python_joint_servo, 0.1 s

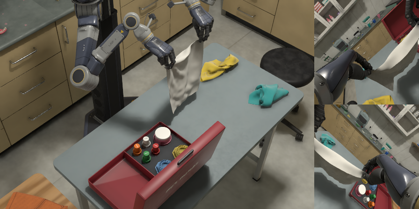R joints 46 59 -64 129 36 -95 43, 455 -129 1126, 23 5 -97, 95 20 23, 0, tips 17 44 122, 24 57 125, 6 54 124, -10 43 56, -22 42 51. L joints 41 62 -66 127 35 -95 48, 455 102 1125, 23 -5 -97, -95 22 -23, 0, tips 14 -38 125, 25 -47 125, 8 -50 126, -10 -43 56, -22 -42 51. Torso joints 654. Base. Camera 1310 -1147 2353, -45 50 -74, 74 67 0
right.servo_j([0.796, 1.026, -1.108, 2.245, 0.625, -1.656, 0.743])
right.gripper.move(0.000)
right.move_thumb(0.017, 0.044, 0.122)
right.move_index(0.024, 0.057, 0.125)
right.move_middle(0.006, 0.054, 0.124)
right.move_ring(-0.010, 0.043, 0.056)
right.move_little(-0.022, 0.042, 0.051)
left.servo_j([0.713, 1.085, -1.154, 2.224, 0.609, -1.655, 0.842])
left.gripper.move(0.000)
left.move_thumb(0.014, -0.038, 0.125)
left.move_index(0.025, -0.047, 0.125)
left.move_middle(0.008, -0.050, 0.126)
left.move_ring(-0.010, -0.043, 0.056)
left.move_little(-0.022, -0.042, 0.051)
torso.move(0.654)
base.move(0.000, 0.000, 0.000)

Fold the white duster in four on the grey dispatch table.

right.servo_j([0.817, 1.013, -1.103, 2.330, 0.620, -1.695, 0.769])
right.move_thumb(0.017, 0.057, 0.116)
right.move_index(0.022, 0.049, 0.122)
right.move_middle(0.006, 0.047, 0.120)
right.move_little(-0.021, 0.041, 0.052)
left.servo_j([0.701, 1.089, -1.147, 2.303, 0.597, -1.727, 0.893])
left.move_thumb(0.018, -0.062, 0.116)
left.move_index(0.020, -0.037, 0.120)
left.move_middle(0.005, -0.038, 0.120)
left.move_ring(-0.011, -0.044, 0.056)
left.move_little(-0.021, -0.042, 0.051)
